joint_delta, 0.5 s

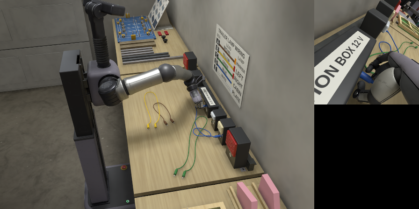R joints 106 -2 45 70 93 84 -13, 574 -38 852, 33 -2 -94, -7 -100 0, 12, tips 14 22 91, 14 57 92, 6 37 60, -9 34 54. Torso joints 735. Base. Camera 112 -1310 1845, 12 80 -59, 98 -18 -4

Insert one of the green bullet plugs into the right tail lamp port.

R592545488692492526723501t500500500i500500500m500500502r500500501 B500500500
